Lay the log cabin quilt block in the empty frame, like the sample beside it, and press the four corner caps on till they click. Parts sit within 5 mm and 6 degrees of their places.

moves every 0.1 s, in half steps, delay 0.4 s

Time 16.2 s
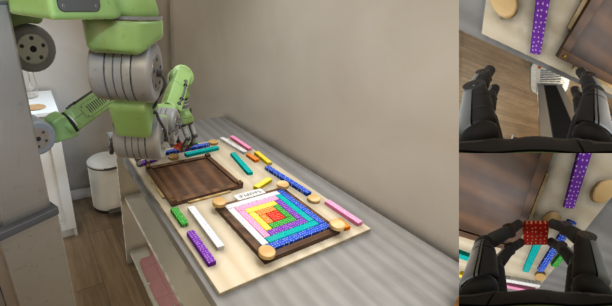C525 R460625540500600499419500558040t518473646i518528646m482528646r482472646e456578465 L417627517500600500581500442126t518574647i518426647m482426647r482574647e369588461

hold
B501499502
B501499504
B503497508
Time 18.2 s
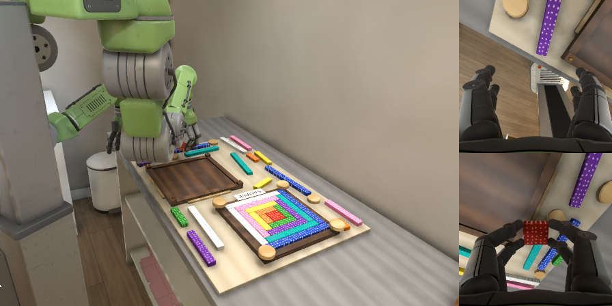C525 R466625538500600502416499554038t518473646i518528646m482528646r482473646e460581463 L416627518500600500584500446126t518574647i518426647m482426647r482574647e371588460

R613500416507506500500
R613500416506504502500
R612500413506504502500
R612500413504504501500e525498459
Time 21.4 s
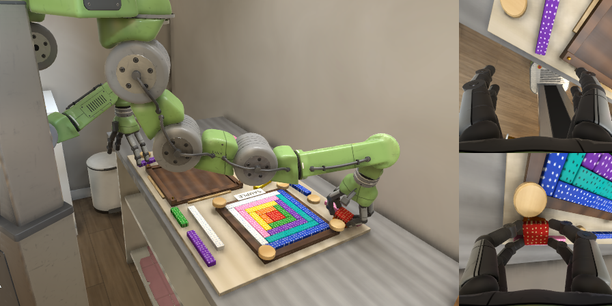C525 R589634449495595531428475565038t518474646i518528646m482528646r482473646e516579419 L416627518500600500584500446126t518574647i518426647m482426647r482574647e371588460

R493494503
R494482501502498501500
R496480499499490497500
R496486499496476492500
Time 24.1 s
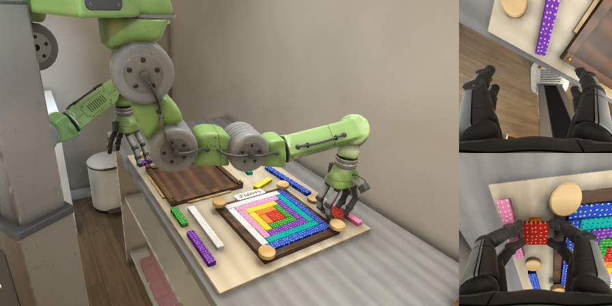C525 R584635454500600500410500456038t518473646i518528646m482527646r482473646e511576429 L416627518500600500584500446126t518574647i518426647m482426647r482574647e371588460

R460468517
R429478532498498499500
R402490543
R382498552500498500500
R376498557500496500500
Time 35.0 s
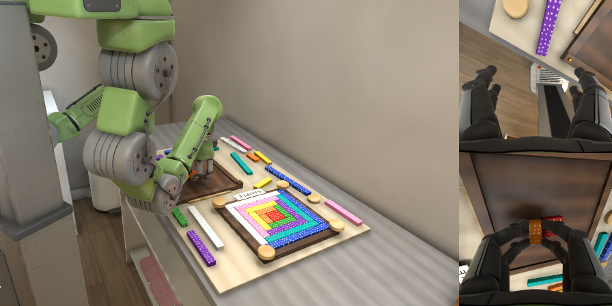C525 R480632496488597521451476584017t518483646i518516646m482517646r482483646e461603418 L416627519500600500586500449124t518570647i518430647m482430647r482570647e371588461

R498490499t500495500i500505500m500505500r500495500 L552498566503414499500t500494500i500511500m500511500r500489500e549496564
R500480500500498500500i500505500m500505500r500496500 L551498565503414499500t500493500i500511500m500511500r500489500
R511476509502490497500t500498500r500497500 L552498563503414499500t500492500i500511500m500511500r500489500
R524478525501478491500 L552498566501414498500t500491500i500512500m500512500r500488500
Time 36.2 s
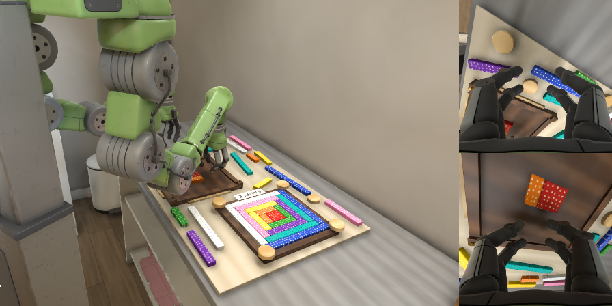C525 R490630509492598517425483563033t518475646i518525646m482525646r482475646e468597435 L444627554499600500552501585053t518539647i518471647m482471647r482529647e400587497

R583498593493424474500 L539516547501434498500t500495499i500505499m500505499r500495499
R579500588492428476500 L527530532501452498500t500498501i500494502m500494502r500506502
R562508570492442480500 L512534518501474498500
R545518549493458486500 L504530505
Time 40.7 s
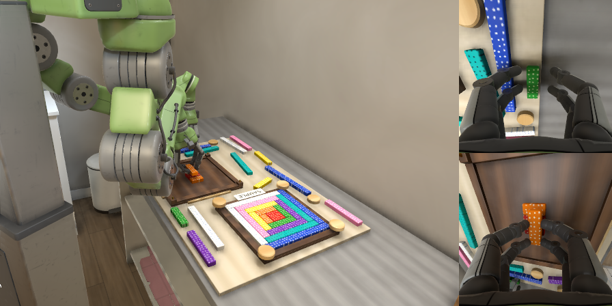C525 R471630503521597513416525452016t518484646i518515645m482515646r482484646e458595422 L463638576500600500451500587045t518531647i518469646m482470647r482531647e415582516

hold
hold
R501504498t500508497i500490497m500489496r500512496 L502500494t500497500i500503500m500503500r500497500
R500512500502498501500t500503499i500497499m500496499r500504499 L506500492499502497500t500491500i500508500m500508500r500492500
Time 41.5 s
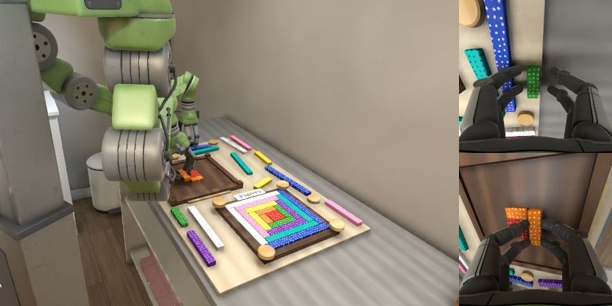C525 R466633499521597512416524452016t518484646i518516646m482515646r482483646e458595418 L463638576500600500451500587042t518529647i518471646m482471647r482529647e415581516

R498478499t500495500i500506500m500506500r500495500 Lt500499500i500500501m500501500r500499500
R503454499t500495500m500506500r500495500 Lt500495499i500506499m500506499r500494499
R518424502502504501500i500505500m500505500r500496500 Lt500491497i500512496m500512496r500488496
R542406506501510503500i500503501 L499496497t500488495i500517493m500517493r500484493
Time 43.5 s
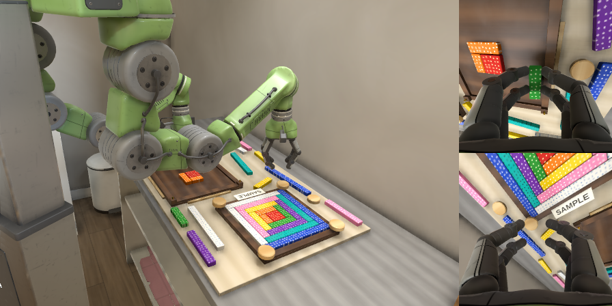C525 R548611480509599507401509508033t518475647i518525647m482525646r482475647e484580433 L465630525510598485451518585016t518515646i518483646m482484646r482516646e404594490

R591500388498530503500 L498506496497500501500
R588498385498530503500
R585498379498530503500
R580498378497530505500
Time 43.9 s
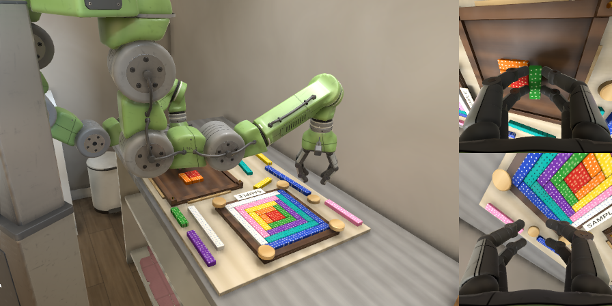C525 R570611459506600505404504528033t518475647i518525647m482525646r482475647e497576429 L465631512512597480452523584016t518515646i518483646m482484646r482516646e399598483

R578500379495530504500
R573500385496528502500
R559500407497522501500
R540498433497516501500
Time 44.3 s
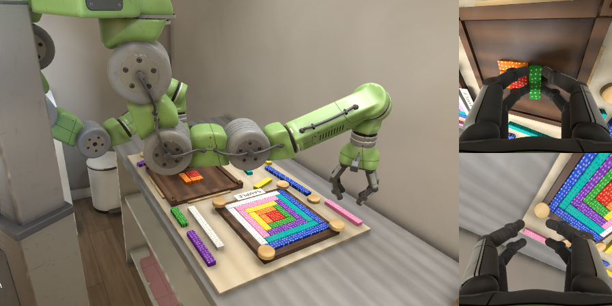C525 R588611435503600503412501548033t518475647i518525647m482525646r482475647e511571422 L465632512512597479452524584016t518515646i518483646m482484646r482516646e399599483

R520498466
R505498489498504499500
hold
hold
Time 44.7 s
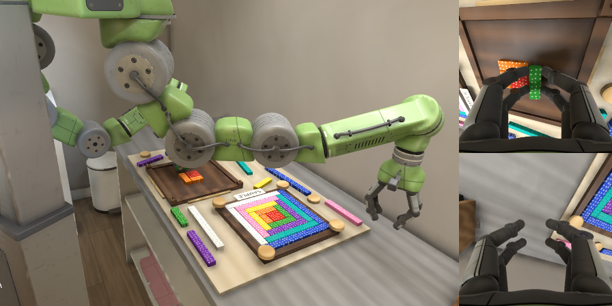C525 R601611415500600501421499561033t518475647i518525647m482525646r482475647e525564413 L466632512512597479452524584016t518515646i518483646m482484646r482516646e399599483

hold
hold
hold
hold
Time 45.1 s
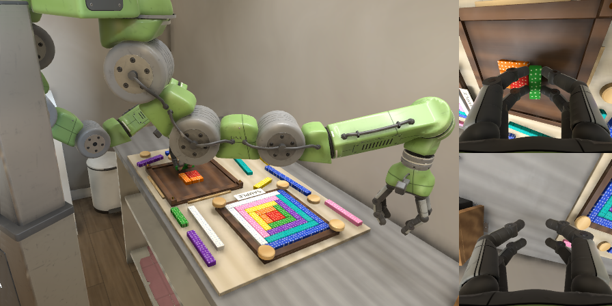C525 R604611411499600500424499565033t518475647i518525647m482525646r482475647e528562411 L465632512512597479452524584016t518515646i518483646m482484646r482516646e399599483

R494496501 L497500501
hold
hold
hold
L498506499t500492497i500512495m500512496r500489496
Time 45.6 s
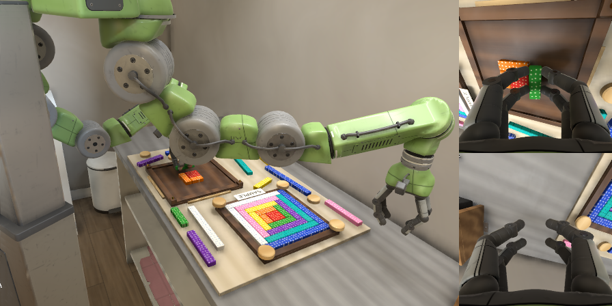C525 R604611411499600500424500565033t518475647i518525647m482525646r482475647e528562411 L465632512512597479452524584016t518515646i518483646m482484646r482516646e399599483

L499514497t500497499i500504499m500504499r500496499
L499514494t500501500i500499500m500499500r500501500e501504498
Re502500501 L500508493t500501500i500499500m500499500r500501500e498496496
Lt500502500i500498500m500498500r500502500
L498498496t500502500i500498500m500498500r500502500
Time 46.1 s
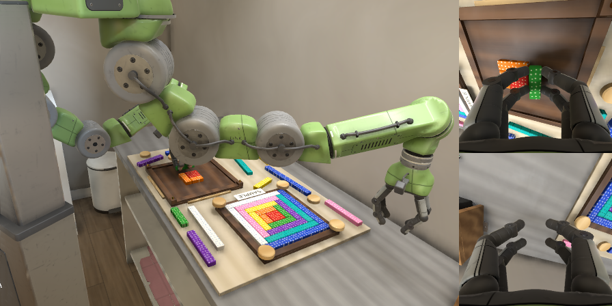C525 R603611411500600500424500565033t518475647i518525647m482525646r482475647e527562411 L465632512512597479452524584016t518515646i518483646m482484646r482516646e399599483

L497488498t500506500i500494500m500494500r500506500
L498474496500502500500t500506500i500495500m500493500
L499466483504512498500t500505500m500495500
L501468462507526497500
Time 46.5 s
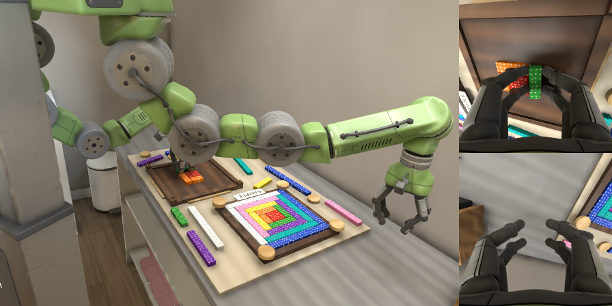C525 R603611411500600500424500565033t518475647i518525647m482525646r482475647e527562411 L466635511512597479452524584021t518518646i518481646m482482646r482518646e399599482

L504480426513550494500r500501500
L506490396516572494500
L508498376519586493500
L509498367519592493500
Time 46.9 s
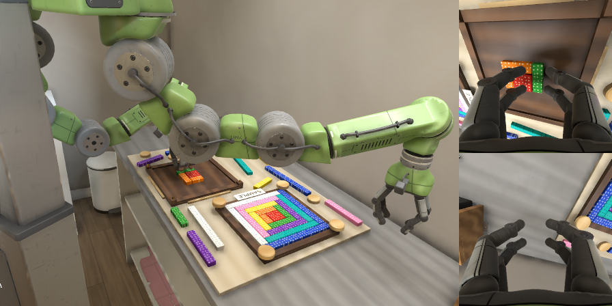C525 R603611411499600500424500565033t518475647i518525647m482525646r482475647e527562411 L466631510512597479454524586032t518524646i518476646m482476646r482524646e399597481

L508500364518594495500
L509500367516594498500
L508500368513592502500
L507504373512588503500
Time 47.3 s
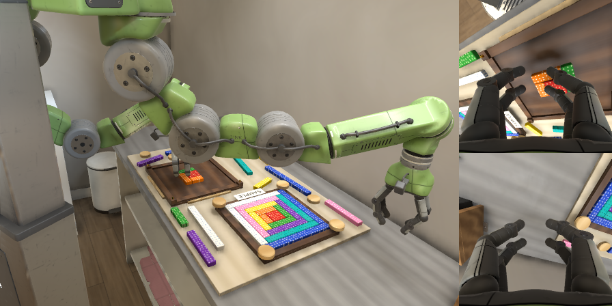C525 R603611411499600500424500565033t518475647i518525647m482525646r482475647e527562411 L468628491508599486498514599033t518525646i518475646m482475646r482525646e396595473

L506514396509572501500
L505526427506550502500
L501530462502528501500
L498526484
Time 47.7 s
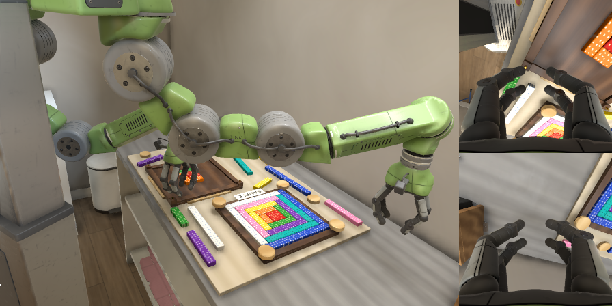C525 R603611411500600500424500565033t518475647i518525647m482525646r482475647e527562411 L470628464503600495560502580033t518525646i518475646m482475646r482525646e395593465

L497514498
hold
L497500501
hold
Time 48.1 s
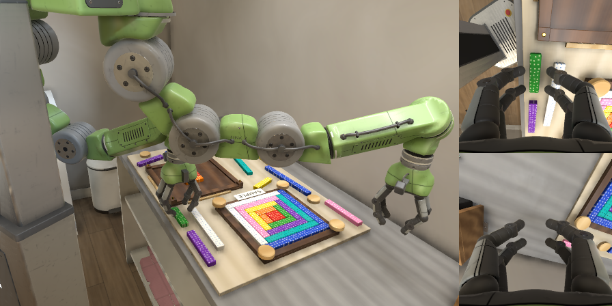C525 R603611411500600500424500565033t518475647i518525647m482525646r482475647e527562411 L471632448500600501585500552033t518525646i518475646m482475646r482525646e398592461

L498502499t500498500i500502500m500502500r500498500
L500512500t500492500i500508500m500507500r500492500
L499522502t500499500i500501500m500501500r500499500
L497518501t500495498i500507498m500507498r500493498
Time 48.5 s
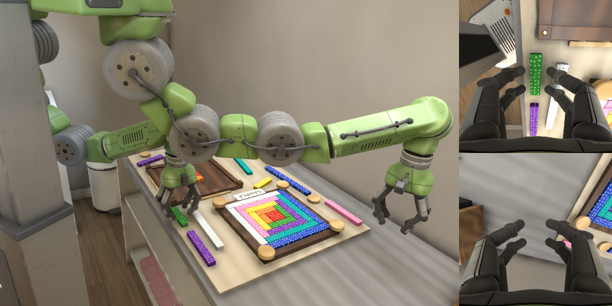C525 R603611411500600500424500565033t518475647i518525647m482525646r482475647e527562411 L471635447500600500587500550033t518525646i518475646m482475646r482525646e398594461

Lt500496500i500503500m500503500r500497500
Lt500496501m500503501
Lt500500501i500499501m500502501r500497501
Lt500503500i500498500m500504500
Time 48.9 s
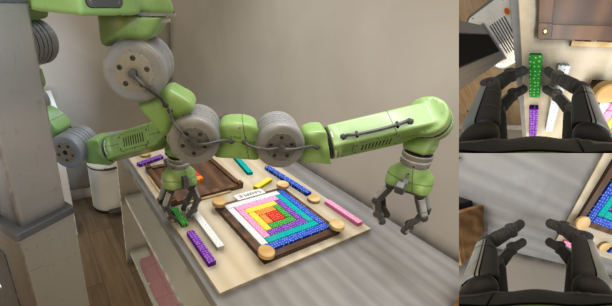C525 R603611411500600500424500565033t518475647i518525647m482525646r482475647e527562411 L471637447500600500586500550024t518520646i518480646m482479646r482520646e398595461

R494498501 L497498501t500496498i500505498m500504498r500495498
R486498514 L497480501t500490497i500512496m500510496r500489496
R472496532 L499462502t500487496i500517494m500515494r500484493
R449496562 L502450516499500502500m500515494
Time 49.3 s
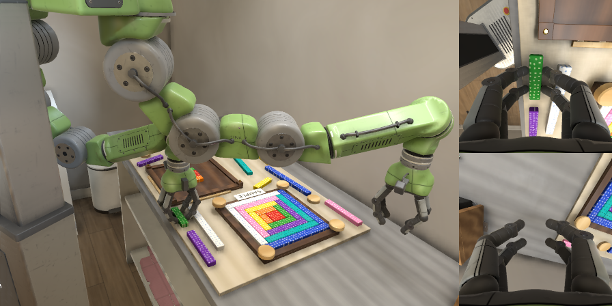C525 R603611411500600500424500565033t518475647i518525647m482525646r482475647e527562411 L471638447500600500586500550020t518518647i518482646m482481646r482518646e397596461

R430498588 L505452539498500503500m500515494
R420498607500500500500 L512468573496500507500
R415498614 L518486603495500511500
R412498615 L524498624494500513500
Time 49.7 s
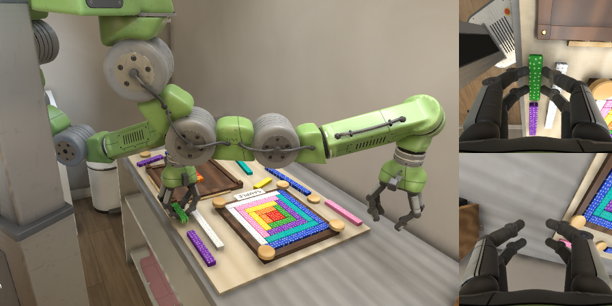C525 R601611414500600500424500564033t518475647i518525647m482525646r482475647e525564413 L471635447500600500586500550017t518516646i518483645m482483646r482516646e398594461

R412500615 L527498630494500513500
R412500615 L527498633495500511500
R411498616 L526498632495500511500
R411498616 L524500631493500510500
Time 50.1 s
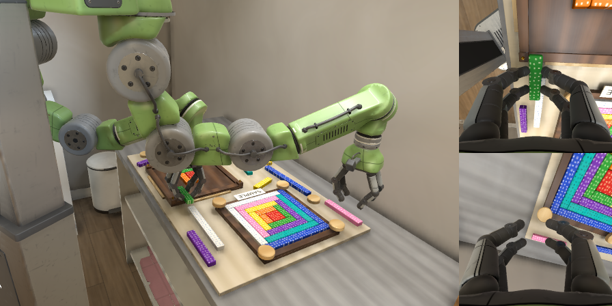C525 R586611434501600500424501565033t518475647i518525647m482525646r482475647e513571421 L473628461495600497586506550016t518516646i518483646m482483645r482516646e402587464

R411500616 L523502625493500510500
R412510615 L519508601497500508500e554454557
R412522615 L515514572498500506500
R413546613 L508516539
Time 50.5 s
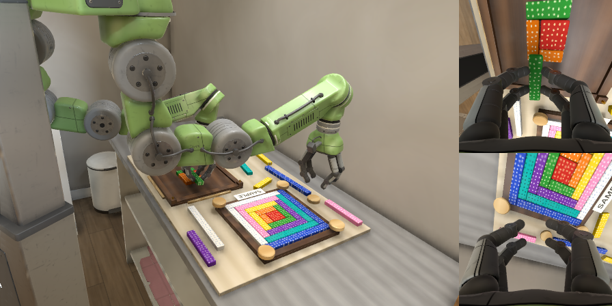C525 R567611460501600500424501565033t518475647i518525647m482525646r482475647e501574430 L480628491485598491585518549016t518516646i518483645m482483645r482516646e414580475

R416568605 L501516513
R432580585
R449580562
R474564533503500499500 L498498499
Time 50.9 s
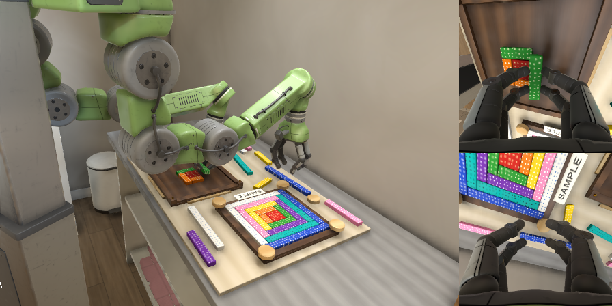C525 R549614484500600499424501565033t518475647i518525647m482525646r482475647e493577438 L483630510478597487584525549016t518516646i518483645m482483645r482516646e425571486

R490546512
R497524501
R498508499
hold
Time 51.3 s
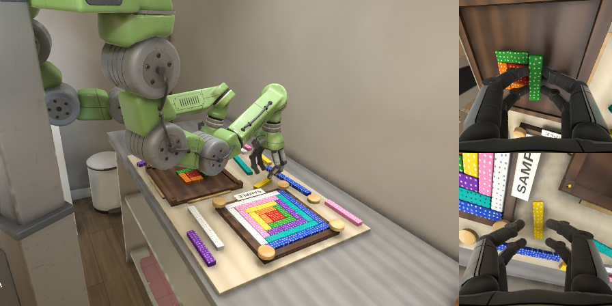C525 R537630500500600499424500565033t518475647i518525647m482525646r482475647e488589445 L484632511479597488584524549016t518516646i518483645m482483645r482516646e426572487

hold
R500510500t500504500i500497500m500498501r500503500 L496508499t500492497i500512496m500511496r500490496
R501520498t500506500i500495500m500493501r500505500 L497514498t500497499i500504499m500504499r500496499
R501518498t500506500i500495500m500490500 L493514496502502501500t500501500i500499500m500499500r500501500
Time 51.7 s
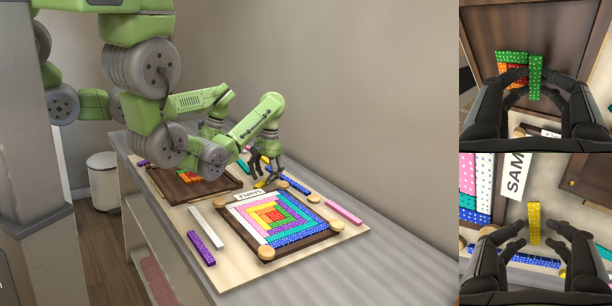C525 R537635501500600500424500565033t518475647i518525647m482525646r482475647e487592445 L484632511479597488584524549016t518516646i518483645m482483645r482516646e426572487

Rt500506500i500495500m500494500r500505500 L492506494t500501500i500499500m500499500r500501500
Ri500495500m500495500r500505500 Lt500502500i500498500m500498500r500502500
Ri500496500r500505500 Lt500502500i500498500m500498500r500502500
Rt500505498i500494498m500493497r500505498 L497486501t500506500i500495500m500494500r500506500
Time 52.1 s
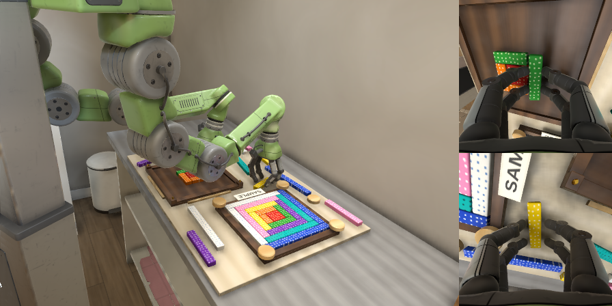C525 R537638501500600500424500564025t518480647i518521647m482521647r482478647e487593445 L484634510479597488584524549018t518516646i518483646m482483646r482516646e426573487

R497496501t500509496i500488495m500487494r500510495 L494474501500498500500t500506500
R497478501t500509496i500487495m500486494r500511495 L487466506503488499500i500496500r500505500
R494460498m500488495 L472470510507474500500
R479450496502502501500t500511496i500486494m500486494r500514495e504490505 L450478522513450499500e454506496
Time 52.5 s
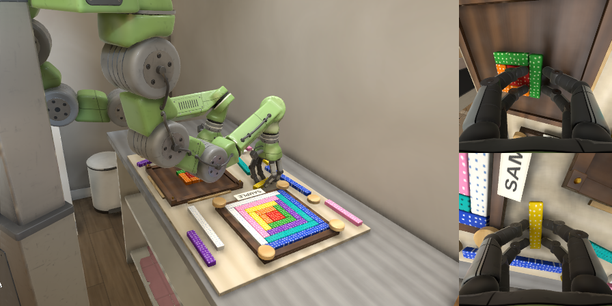C525 R537638501500600500424500565019t518483647i518518647m482517647r482482647e487593445 L483635510478597489584524548023t518519646i518480646m482480646r482519646e425574486

R456452490505508503500i500485494m500485494r500515495e499500502 L428490529517430499500m500500501e435518493
R421468486508514506500t500511495e492508494 L414498536518416498500e425522491
R388486481512520508500 L410500539518412498500
R365498476515524510500 L408500542518408498500
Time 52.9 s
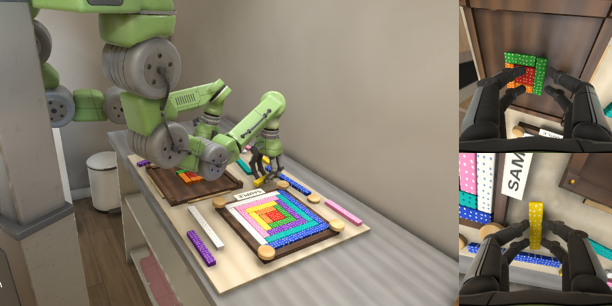C525 R537633501500600500424500565017t518484646i518517646m482515646r482482646e487592445 L480629512480597490578522559033t518524646i518476646m482475646r482524646e422572486

R357502473516526513500 L407502539517406497500e431524485
R358502476514526514500 L409500540515406495500
R367504477512526515500 L411500540512408496500
R391510481508522513500 L413502541511410495500
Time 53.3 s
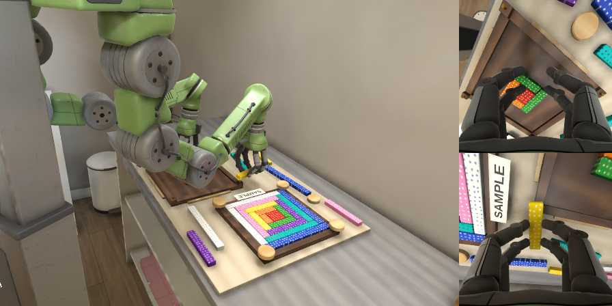C525 R520628498497600507431492572016t518485646i518517646m482515646r482483646e480595440 L463628519488599493531511594033t518525646i518476646m482475647r482525646e407576484

R420518488507514512500 L417506539509414494500
R454520494 L431518531506430494500
R481516497502502504500 L451528520504448498500
R497510498 L475532510503472499500
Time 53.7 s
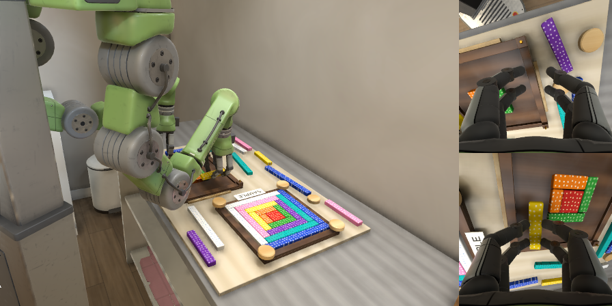C525 R492628494491598518446480582016t518485646i518517646m482515646r482483646e466602425 L445628528496600497466501594033t518525646i518476646m482475647r482525646e393582480

L491526503
L498514499500498500500
hold
hold
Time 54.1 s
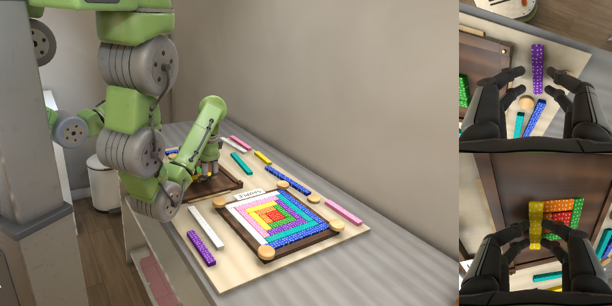C525 R484632493488597521451476584016t518485646i518517646m482515646r482483646e461607419 L432632534500600500428500569033t518525646i518476646m482475647r482525646e385589477

hold
hold
R499500497 L501500498
R502500497
hold
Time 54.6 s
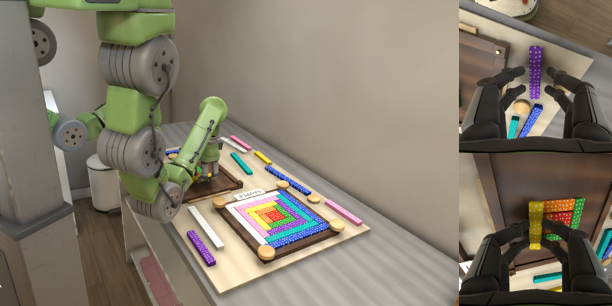C525 R484632493488597522451475584016t518485646i518517646m482515646r482483646e461608419 L432635534500600500426500568033t518525646i518476646m482475647r482525646e384592477

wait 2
R499506497498500499500e504512505 Le502510501
R501514498498498499500e502512504
R500514500e502508501
R498506503e500498500
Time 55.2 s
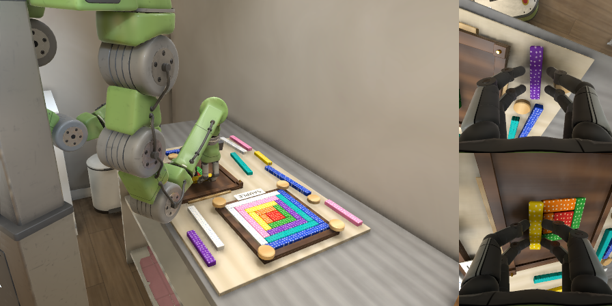C525 R484632493488597521451475584016t518485646i518517646m482515646r482483646e461608418 L432635534500600500427500568033t518525646i518476646m482475647r482525646e384592477

R495504504e502498501
R495500504e502498504
Re502500504
hold
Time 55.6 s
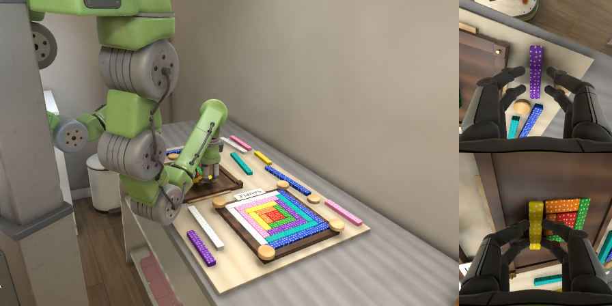C525 R485634493488597521450476584016t518485646i518517646m482515646r482483646e462609419 L432635534500600500427500568033t518525646i518476646m482475647r482525646e385593477

hold
hold
hold
R498500499501498498500t500505498i500492497m500492497r500508497
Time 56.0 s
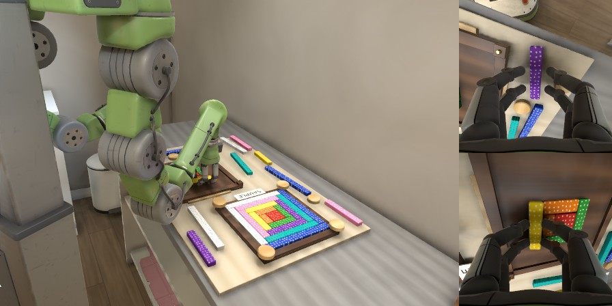C525 R484635493488597520450476584016t518485646i518517646m482515646r482483646e462609419 L432635534500600500427500568033t518525646i518476646m482475647r482525646e385593477

R498500499501496498500t500499500i500499500m500499500r500501500
Ri500501500m500501500r500499500
Rt500499500i500502500m500502500r500499500
Rt500499500i500502500m500502500r500498500
R500498500t500498500i500503500m500503500r500498500
R500490500t500494500i500507500m500507500r500494500
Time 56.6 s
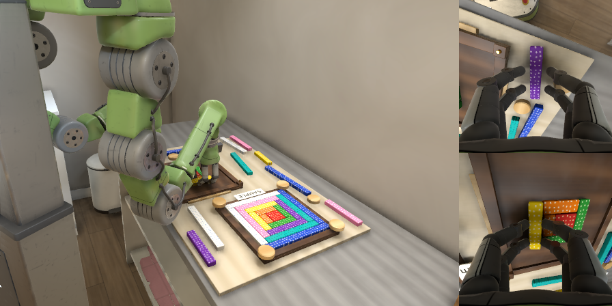C525 R484635494489597521449476583018t518483646i518517646m482516646r482482646e461609419 L432635534500600500427500568033t518525646i518476646m482475647r482525646e385593477

R502480501t500494500i500506500r500496500
R512476508499492497500r500497500
R529476521500480493500i500501500
R556484546500462486500m500501500
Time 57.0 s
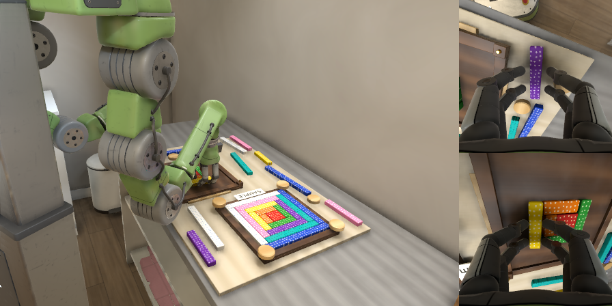C525 R484635494488597521449476583022t518481647i518519646m482518646r482480646e462609419 L432635534500600500427500568033t518525646i518476646m482475647r482525646e385593477

R579492566500446481500
R594498579498436477500
R600498585497432476500
R603496587497428476500
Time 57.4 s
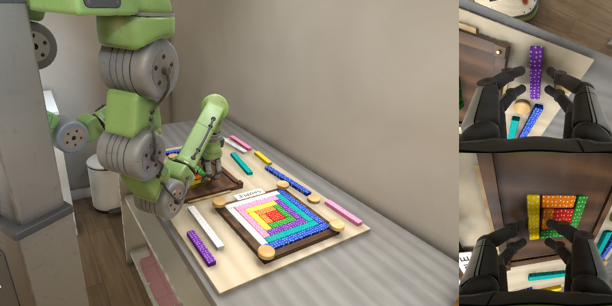C525 R487631496489597520443478579033t518476647i518525646m482524646r482476646e463607423 L432635534500600500427500568033t518525646i518476646m482475647r482525646e385593477

R602496584497428476500
R602496584495428478500
R601498586493428478500
R601498586492430480500
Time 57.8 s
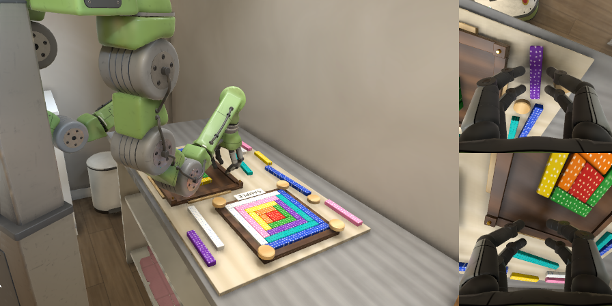C525 R505630511495599515413489549033t518475647i518525646m482525646r482475646e474600440 L432635534500600500427500568033t518525646i518476646m482475647r482525646e385593477

R595500582492434480500
R577508565494446484500
R556520546496460488500
R530524524497478493500
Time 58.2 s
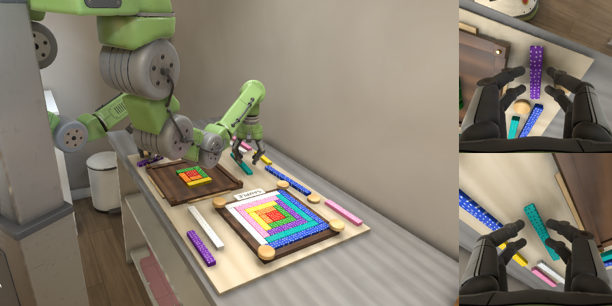C525 R526630528503600509400503500034t518475647i518525646m482525646r482475646e486588459 L432635534500600500427500568033t518525646i518476646m482475647r482525646e384593477

R511518509501492496500
R499512502
hold
hold
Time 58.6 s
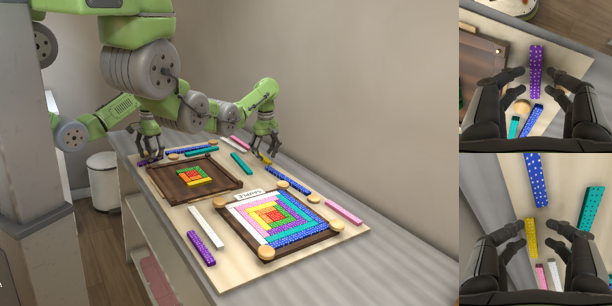C525 R543633542510599505408511462034t518475647i518525646m482525646r482475646e496572473 L432635534500600500427500568033t518525646i518476646m482475647r482525646e384593477

hold
R499512497t500503500i500498500m500498500r500502500 L498512499t500498500i500502500m500503499r500498500
R498524496502500501500t500505500i500492500m500492500r500508500 L498524499502502501500t500492500i500507500m500505499r500492500
R498520496t500505500i500490500m500494500r500505500 L500520500t500496500i500509500m500505500r500491500
